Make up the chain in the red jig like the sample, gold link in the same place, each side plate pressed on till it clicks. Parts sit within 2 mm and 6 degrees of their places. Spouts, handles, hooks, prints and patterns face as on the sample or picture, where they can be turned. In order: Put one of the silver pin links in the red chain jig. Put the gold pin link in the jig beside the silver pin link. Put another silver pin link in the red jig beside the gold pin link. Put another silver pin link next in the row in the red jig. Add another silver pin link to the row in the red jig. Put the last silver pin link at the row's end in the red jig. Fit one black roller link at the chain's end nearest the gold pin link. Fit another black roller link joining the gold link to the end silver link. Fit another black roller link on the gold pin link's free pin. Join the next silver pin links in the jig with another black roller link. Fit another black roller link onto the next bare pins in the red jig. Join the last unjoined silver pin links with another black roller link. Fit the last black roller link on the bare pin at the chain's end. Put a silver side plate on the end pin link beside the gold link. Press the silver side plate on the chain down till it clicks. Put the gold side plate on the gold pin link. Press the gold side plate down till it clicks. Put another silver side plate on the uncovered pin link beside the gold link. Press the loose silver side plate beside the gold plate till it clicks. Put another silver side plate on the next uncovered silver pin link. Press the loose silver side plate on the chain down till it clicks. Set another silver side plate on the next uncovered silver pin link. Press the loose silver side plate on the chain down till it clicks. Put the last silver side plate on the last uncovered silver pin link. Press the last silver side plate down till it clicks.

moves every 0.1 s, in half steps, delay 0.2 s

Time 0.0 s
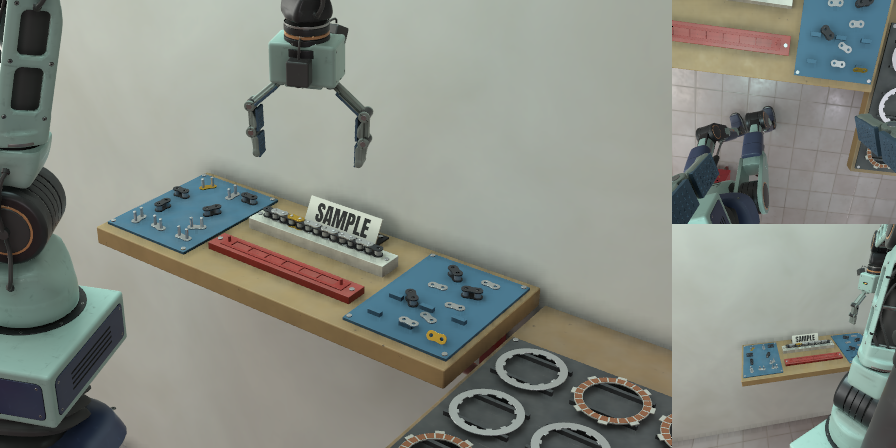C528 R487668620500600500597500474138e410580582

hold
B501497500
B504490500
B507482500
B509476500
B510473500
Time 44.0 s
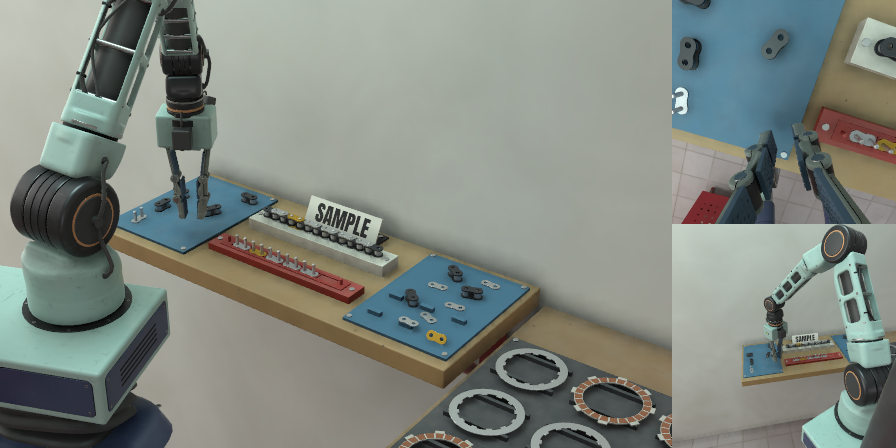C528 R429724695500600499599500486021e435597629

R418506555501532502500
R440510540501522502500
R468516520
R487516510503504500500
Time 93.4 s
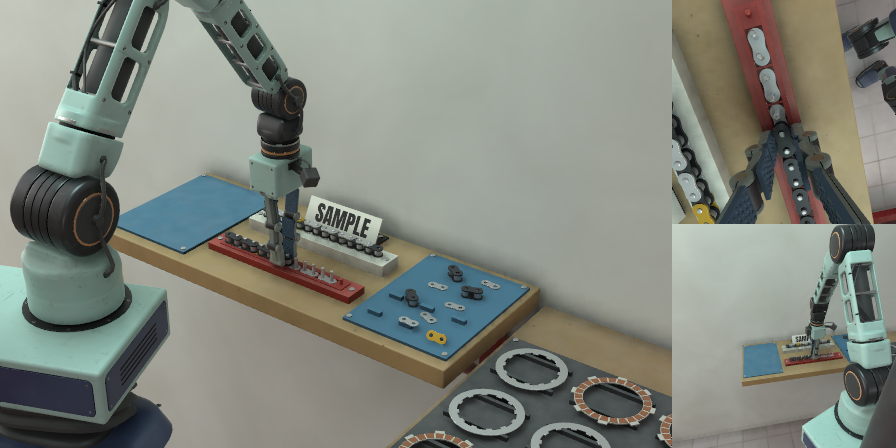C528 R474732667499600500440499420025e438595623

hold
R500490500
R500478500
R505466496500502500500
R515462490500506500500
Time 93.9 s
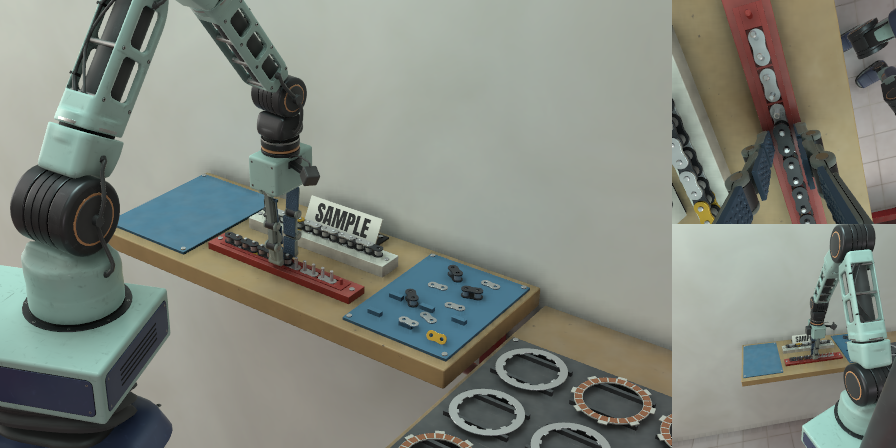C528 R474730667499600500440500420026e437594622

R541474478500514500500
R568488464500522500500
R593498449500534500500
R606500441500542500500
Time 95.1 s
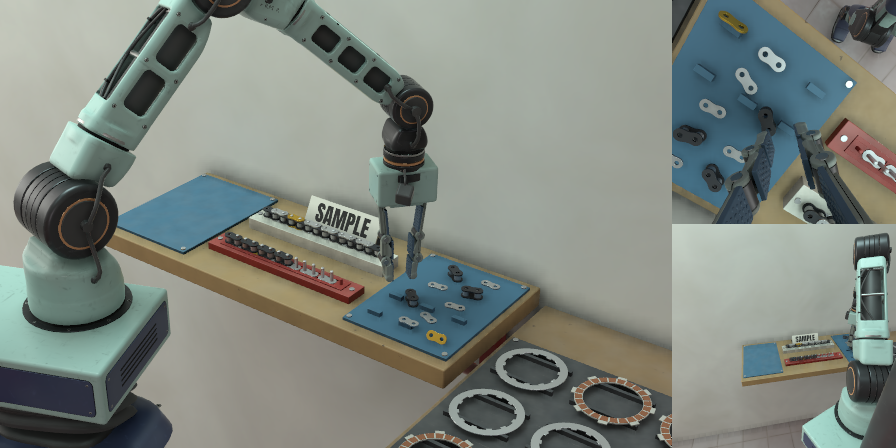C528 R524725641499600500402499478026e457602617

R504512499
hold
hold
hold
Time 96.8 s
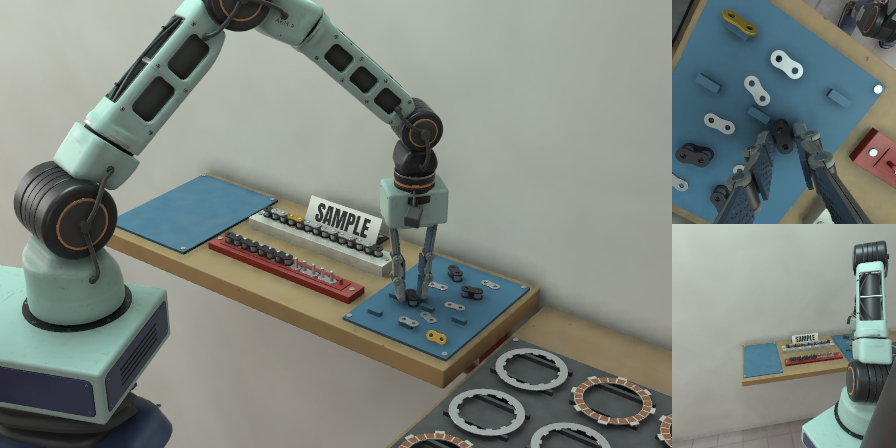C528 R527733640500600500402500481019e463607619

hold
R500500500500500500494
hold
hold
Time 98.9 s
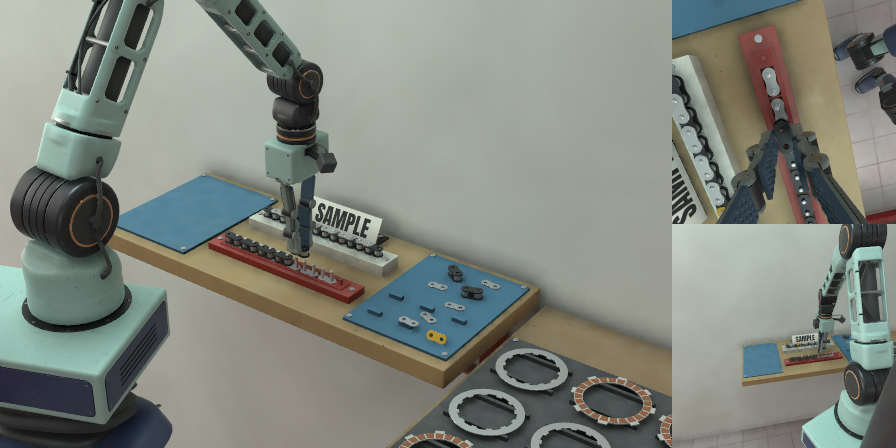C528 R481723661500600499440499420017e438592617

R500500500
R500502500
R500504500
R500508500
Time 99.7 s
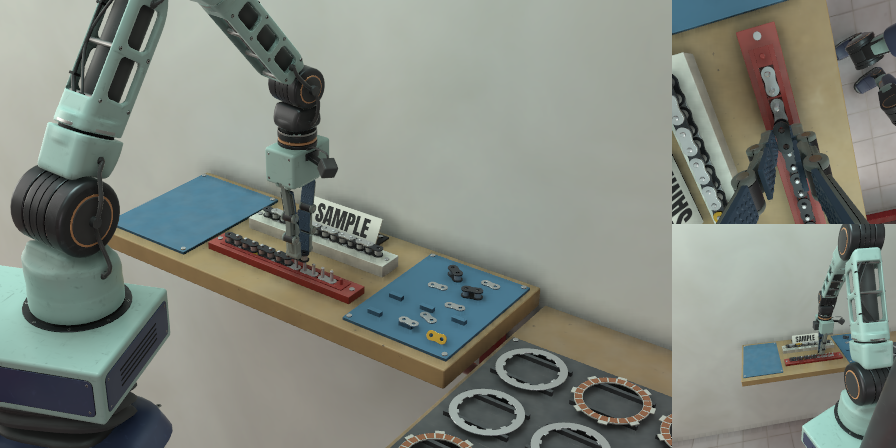C528 R481725662499600499440499420017e439592618

R500512500
R500512500
R500512500
R500510500
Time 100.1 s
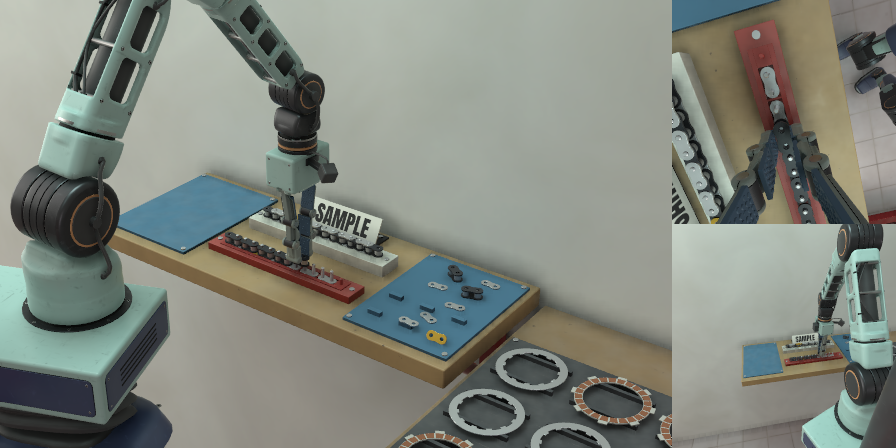C528 R481728662499600499440499420017e440594620

R500508500
R500506500
hold
hold
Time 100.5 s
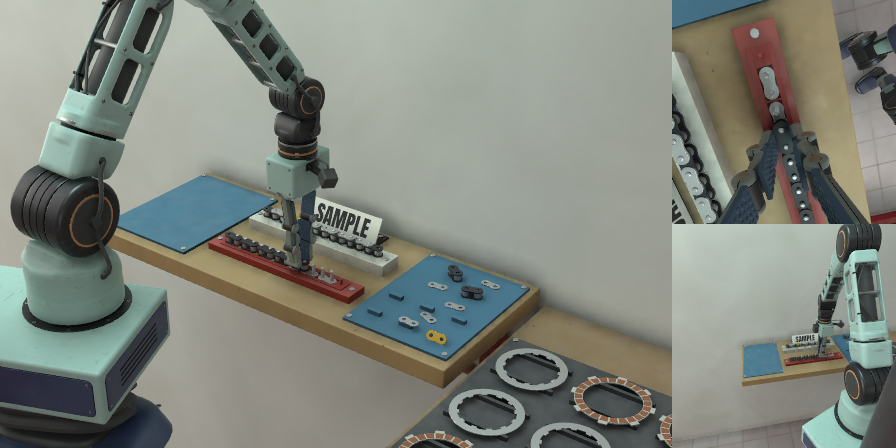C528 R481730662499600499440499420017e440594620

hold
R500500500502500499510
R500500500502500499509
R500500500500500500500
hold
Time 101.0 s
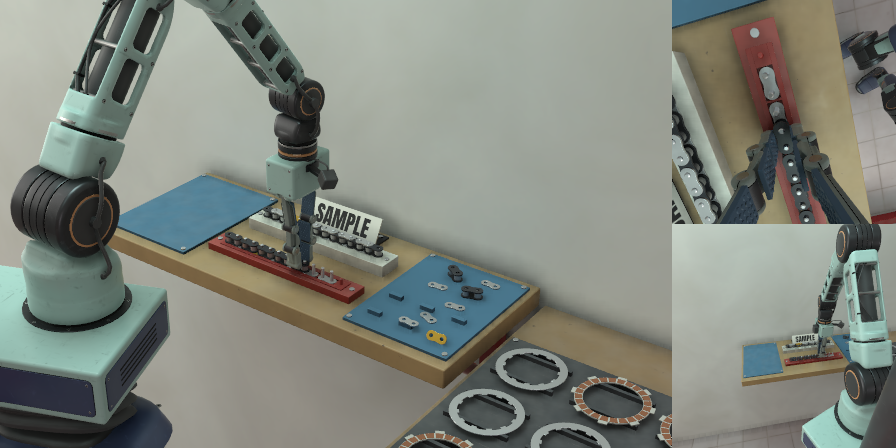C528 R481730662500600500440500420020e441594620

hold
hold
R500490500
R502480499
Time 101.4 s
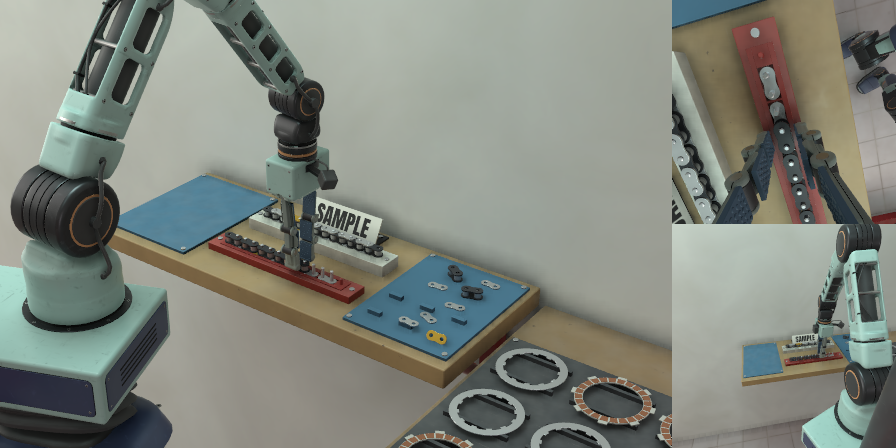C528 R481730662500600500440500420026e441594620

R512472496
R528472493500498500500
R556482486500494500500
R582492478500492500500
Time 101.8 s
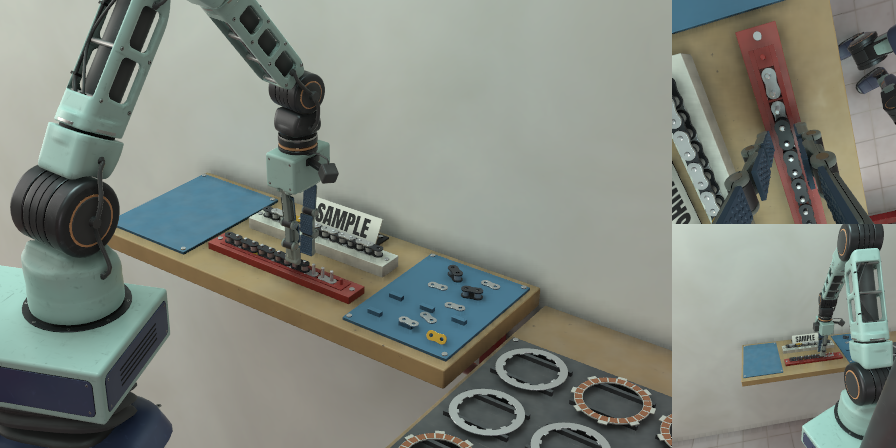C528 R483726661500600500440500420026e440593618

R604500471498490501500
R615502468498486501500
R619502467500484500500
R615500468502482499500e566538483
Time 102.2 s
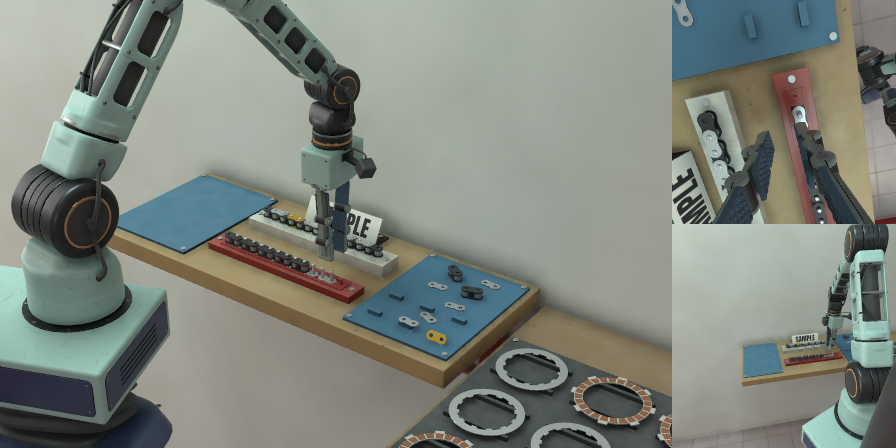C528 R498724657499600500444499417026e447596617

R615500468500482497500e568542482
R618500468500484497500
R614500470500486500500
R607502471500488500500
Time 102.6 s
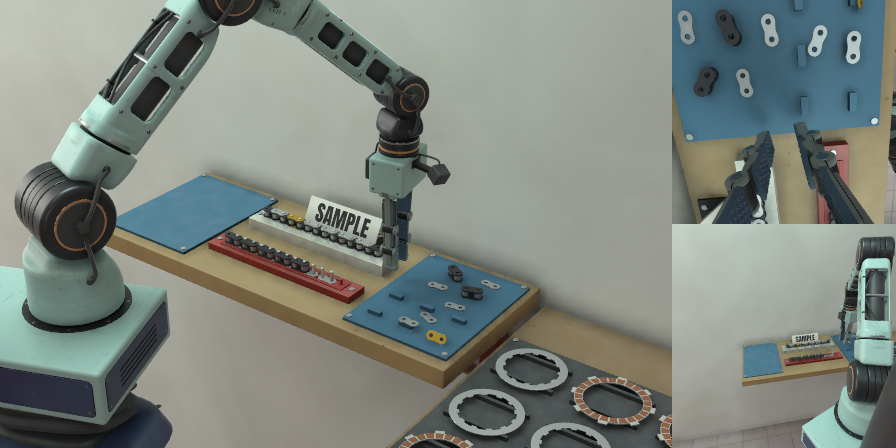C528 R524724650499600500456499410026e462605615

R588508476500490497500
R566512483500494497500
R537516491
R515516496
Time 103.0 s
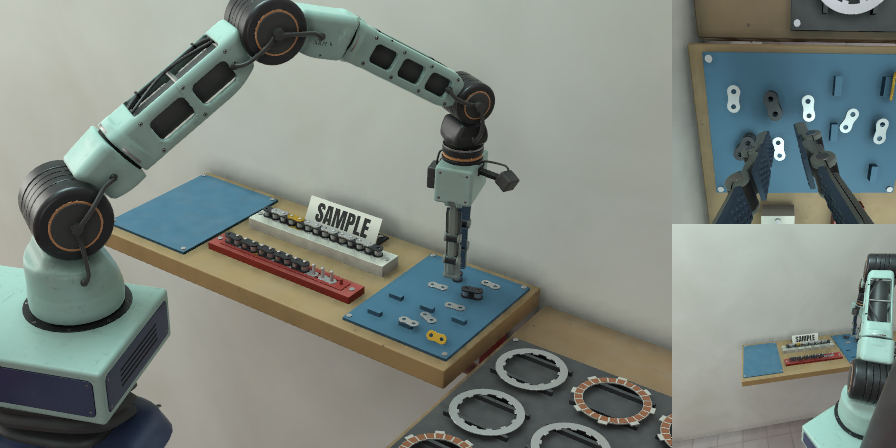C528 R547725645498600500464499407026e475617613

R503510500
hold
hold
hold
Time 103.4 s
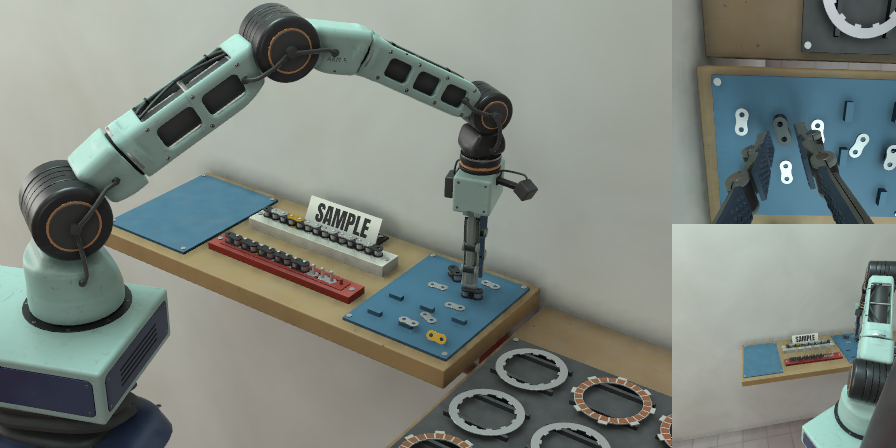C528 R552728643499600500465499406026e479622613

R501506502
R501516502
R501526502500498500500
R501528502
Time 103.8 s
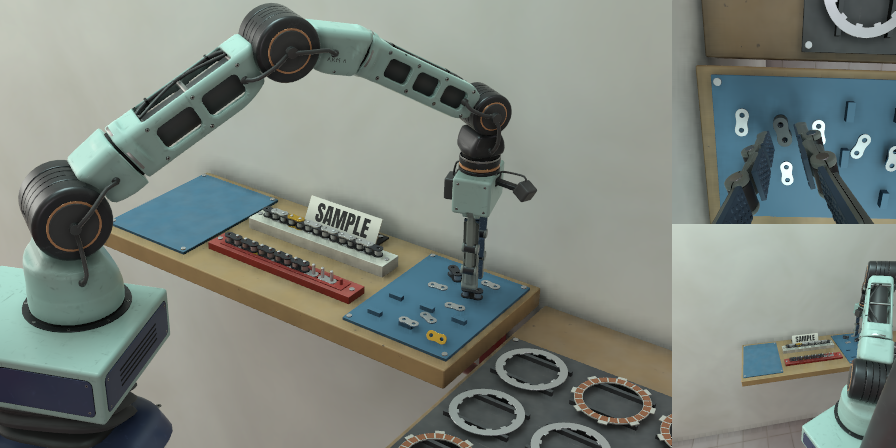C528 R552729644499600500465499406026e479622613

R501522502
R500514500
hold
hold
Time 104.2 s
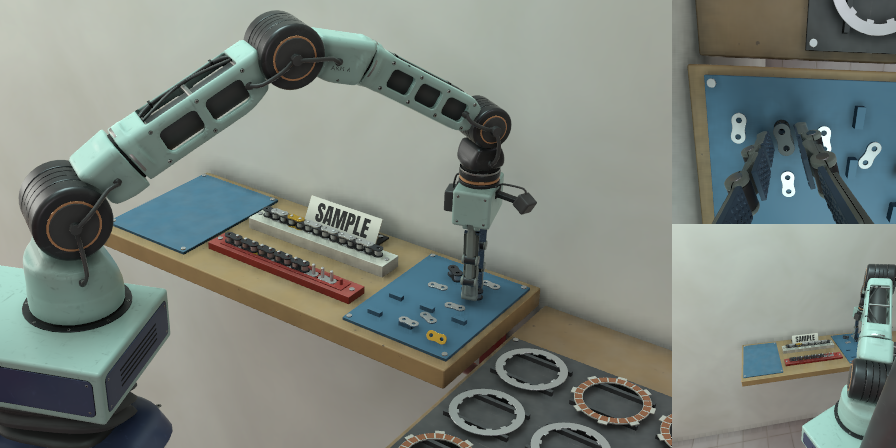C528 R552734644499600500466499406026e480625613

R500500500500500500486
hold
hold
hold
hold
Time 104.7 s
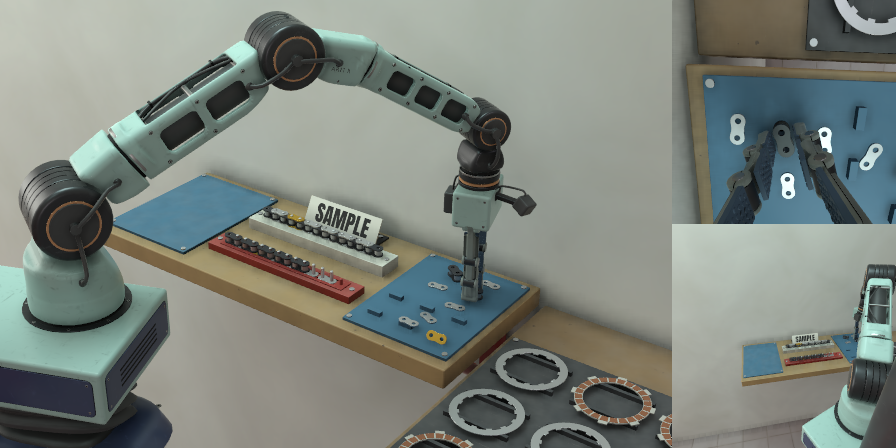C528 R552734644499600500466499406019e480625614

hold
R500498500500500500494
hold
R500500500
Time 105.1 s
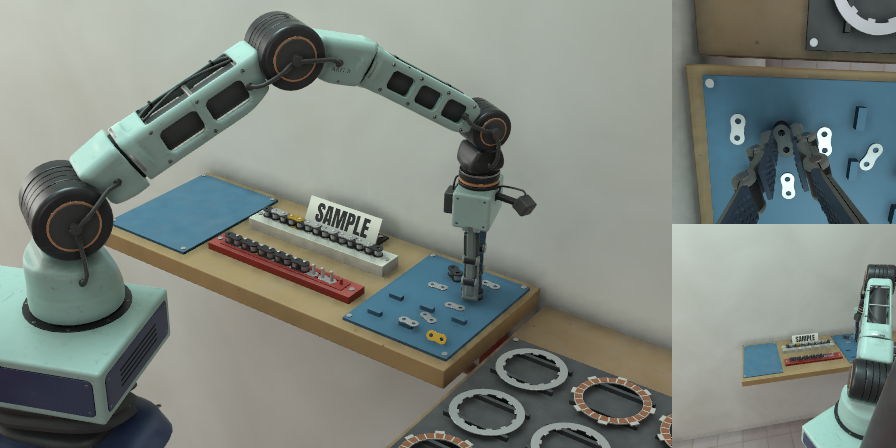C528 R552734644499600500466499406017e480625614

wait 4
R498490501
R496478501
R480462503500504500500
R458452508500506500500
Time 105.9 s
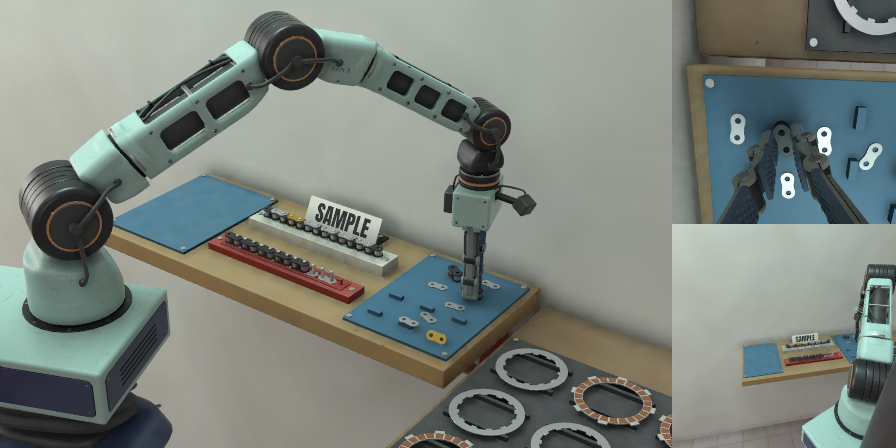C528 R552734644499600500466499406017e480625613

R428456516500508500500
R404470520500510500500
R389486521498514501500
R382494522498518501500
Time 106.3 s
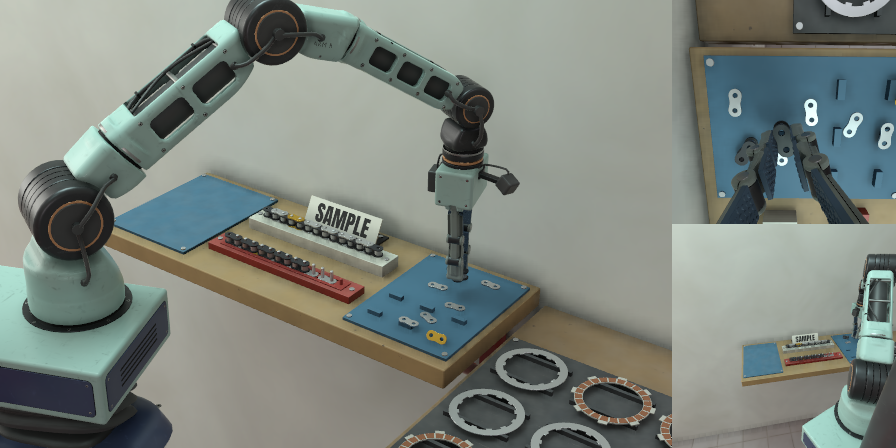C528 R543725646500600500462500407017e472614613

R381498523500520503500
R382500525500520503500e437456501
R383500524500518503500e440460499
R388500523501514502500e442466500
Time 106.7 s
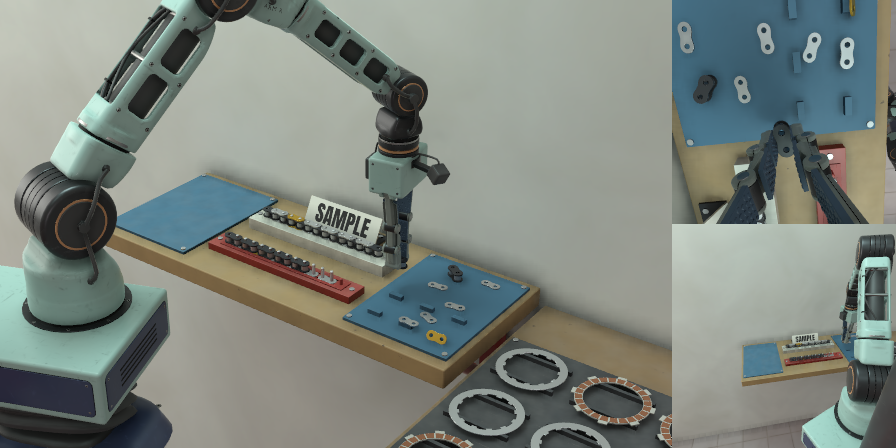C528 R518723650500600500451500413017e457601615

R404502520500510500500e450474501
R427506514498508501500
R459510510500506503500
R485514504
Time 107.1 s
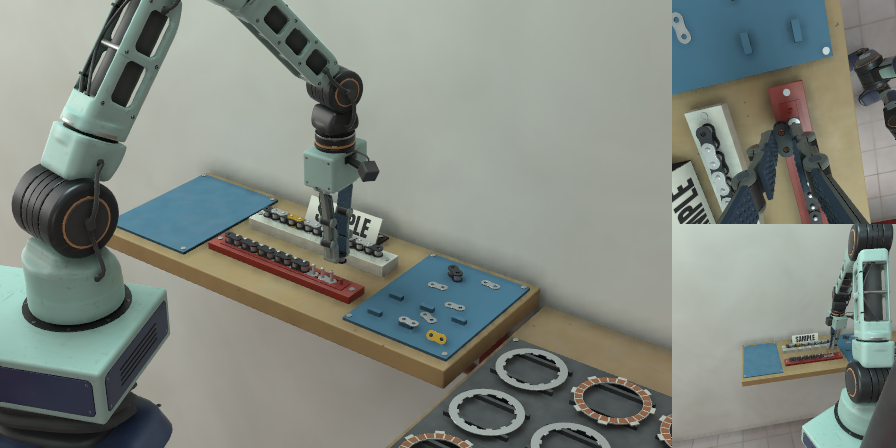C528 R494723655501600500442500419017e444593615

hold
R499504498
hold
hold
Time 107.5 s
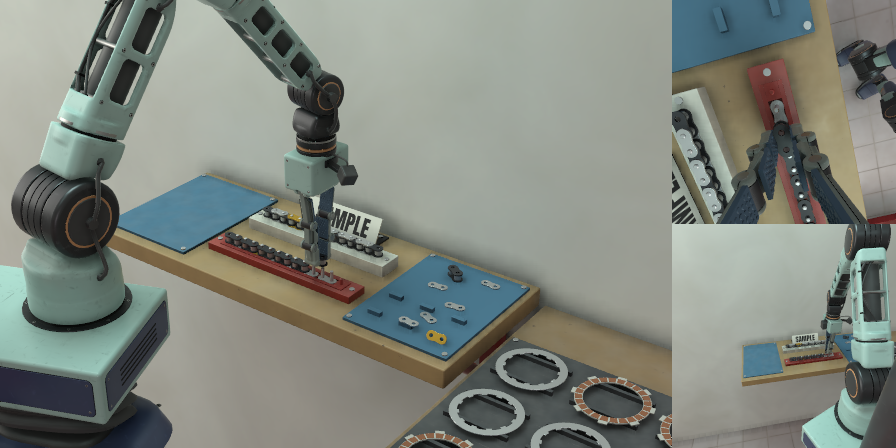C528 R489725656499600500440499420017e442593616

hold
R500504503
R500508503
R500508503
R501508502
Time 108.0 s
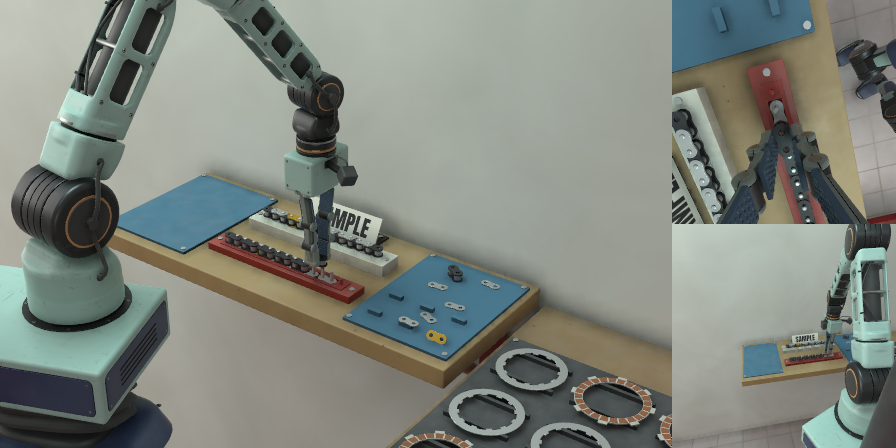C528 R489726656499600500440499420017e443593616

R500510500
R500510500
R500510500
R500510500
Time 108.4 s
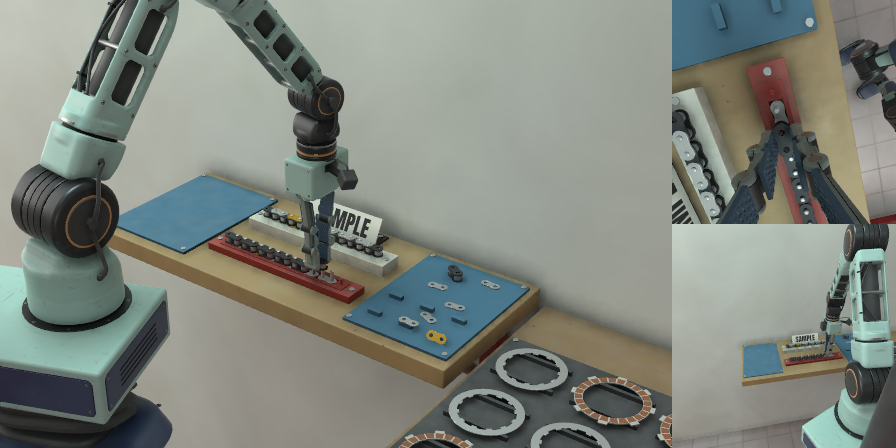C528 R489728656499600500440499420017e444594617

R500512500
R500512500
R500510500
R500506500
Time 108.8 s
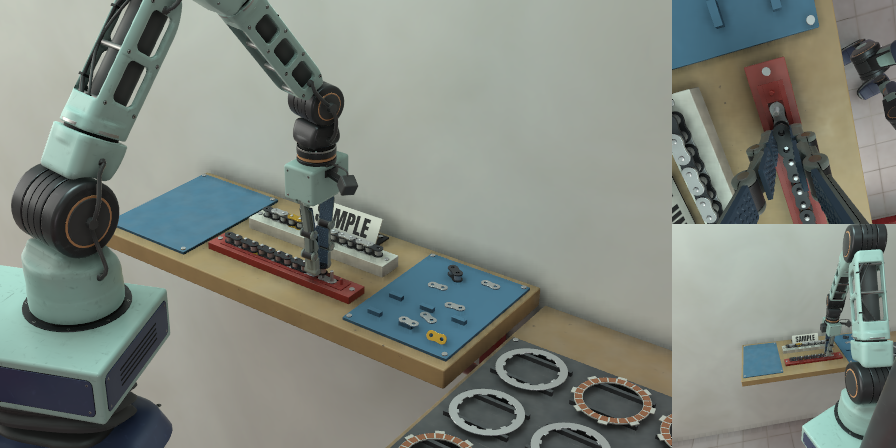C528 R489730656499600500440499420017e445595618

hold
hold
R500500500500500500510
R500500500500500500509
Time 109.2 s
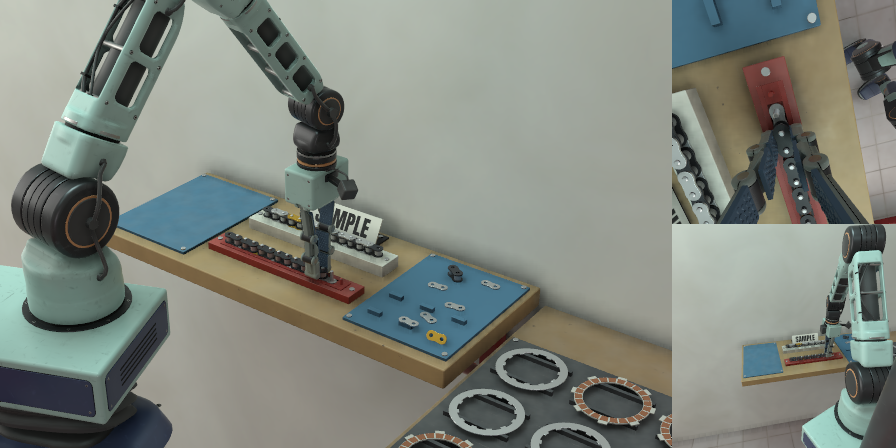C528 R489732656499600500440499420017e445596619

hold
hold
hold
hold
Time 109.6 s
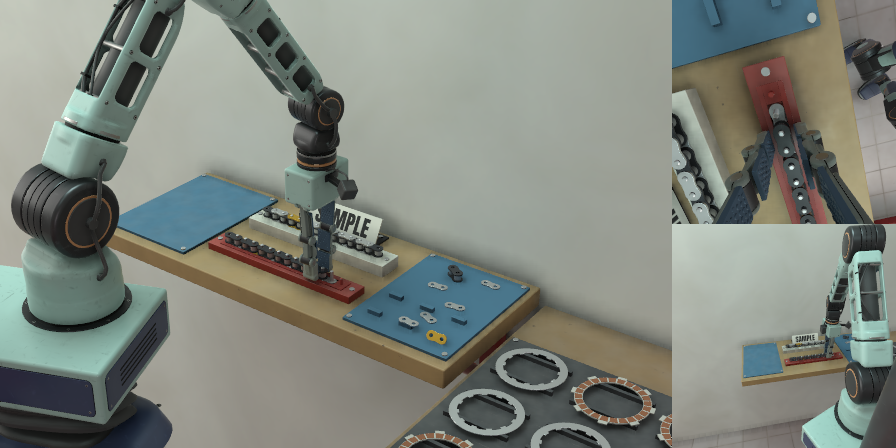C528 R489732656499600500440499420026e445596619

R500490500
R500480500
R502468499500496500500
R506464501500488500500
R514472502500470500500
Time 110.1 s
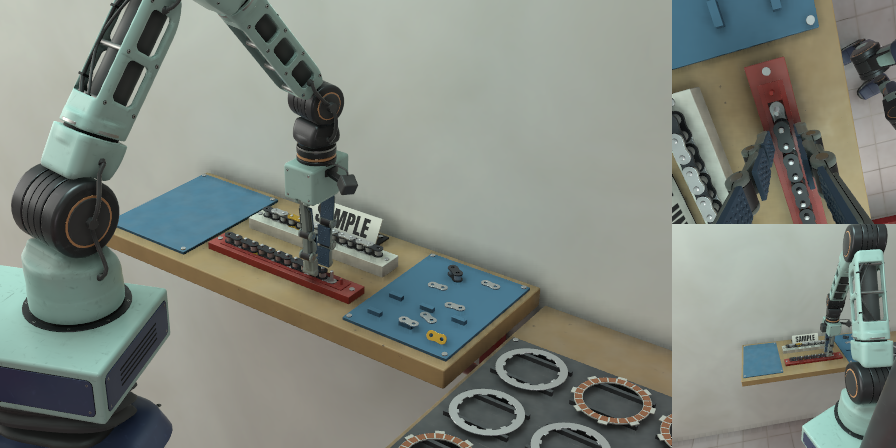C528 R489728656500600500441500420026e443594617

R524488501500450500500
R537498501500434500500
R547500501498424501500
R560500501498420501500
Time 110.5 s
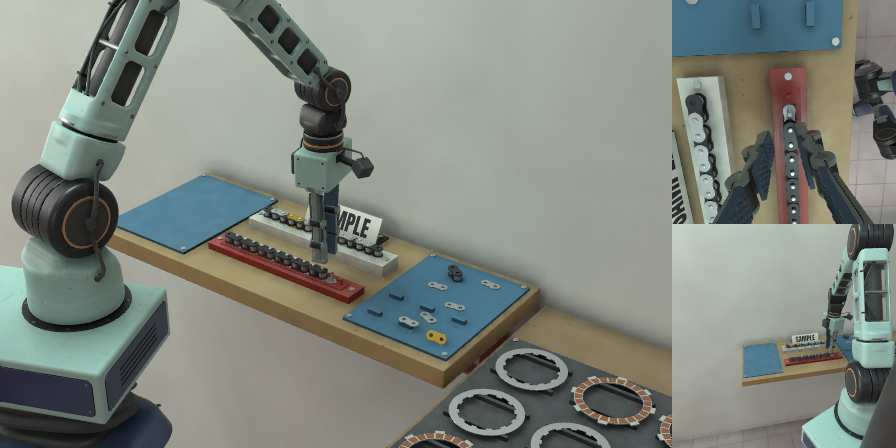C528 R493724656500600500464500407026e444593615

R568502502500420500500
R577502503502418499500
R579500503500418500500
R582500504500420500500
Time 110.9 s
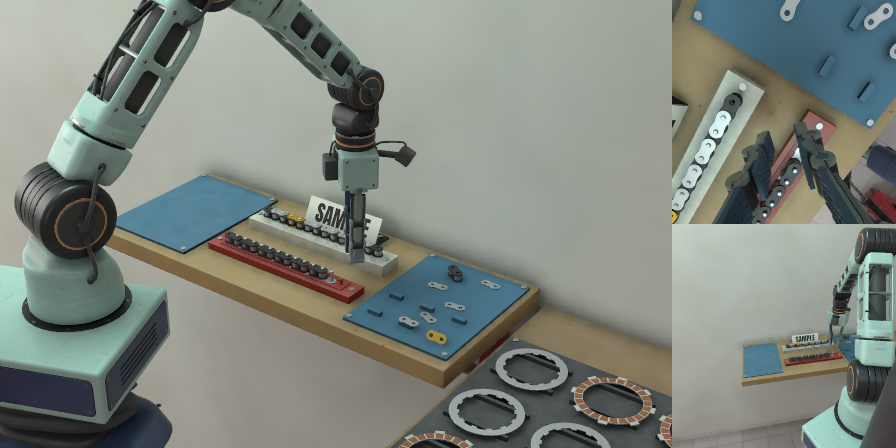C528 R506724657499600499524499403026e454598613

R584500502500420500500e561544480
R584500502500420500500
R581500502502418499500
R575502504502418499500
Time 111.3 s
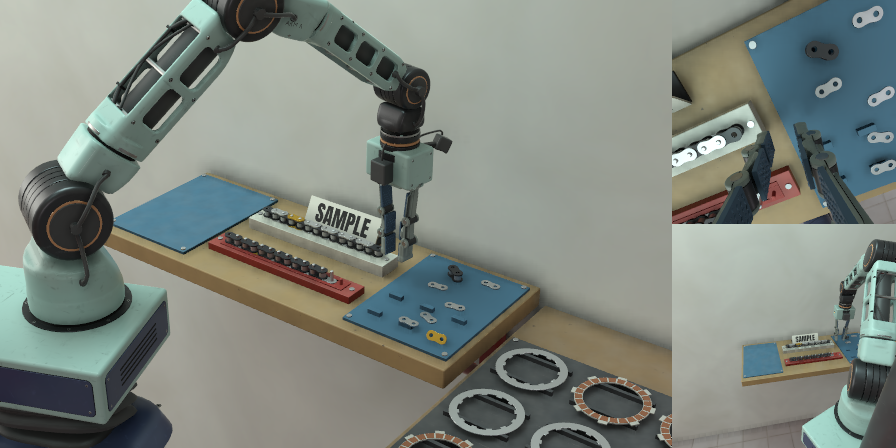C528 R524724658499600499574500433026e467606610

R567502503500420500500
R555502502500420500500
R545502502502422499500
R534504501502436499500
